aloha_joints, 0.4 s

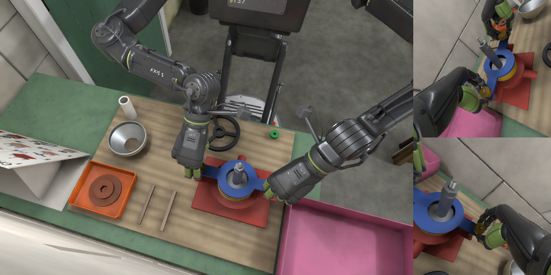R joints 74 23 -79 97 41 -85 73, 549 -44 142, -1 0 -100, 100 -4 -1, 15, tips 13 32 123, 24 68 124, 5 58 124, -10 43 55, -22 42 50. L joints 91 47 -101 92 91 -43 -2, 556 164 144, 1 0 -100, -69 72 0, 17, tips 16 -28 124, 23 -63 126, 6 -56 124, -11 -43 56, -22 -42 51. Torso joints 454. Base. Camera 778 66 787, -43 -15 -89, -27 96 -3
[1.587, 0.820, -1.758, 1.602, 1.590, -0.745, -0.040, 0.18, 0.016, -0.028, 0.124, 0.023, -0.063, 0.126, 0.006, -0.056, 0.124, -0.011, -0.043, 0.056, -0.022, -0.042, 0.051, 1.292, 0.404, -1.378, 1.685, 0.711, -1.483, 1.277, 0.16, 0.013, 0.032, 0.123, 0.024, 0.068, 0.124, 0.005, 0.058, 0.124, -0.010, 0.043, 0.055, -0.022, 0.042, 0.050, 0.454, 0.000, 0.000, 0.000]

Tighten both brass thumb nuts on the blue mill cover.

[1.586, 0.818, -1.758, 1.603, 1.596, -0.749, -0.050, 0.03, 0.010, -0.058, 0.112, 0.020, -0.042, 0.118, 0.006, -0.050, 0.121, -0.011, -0.044, 0.055, -0.022, -0.042, 0.051, 1.298, 0.358, -1.392, 1.662, 0.680, -1.568, 1.415, 0.01, 0.020, 0.059, 0.111, 0.021, 0.057, 0.120, 0.005, 0.045, 0.117, -0.010, 0.043, 0.055, -0.022, 0.042, 0.050, 0.454, 0.000, 0.000, 0.000]
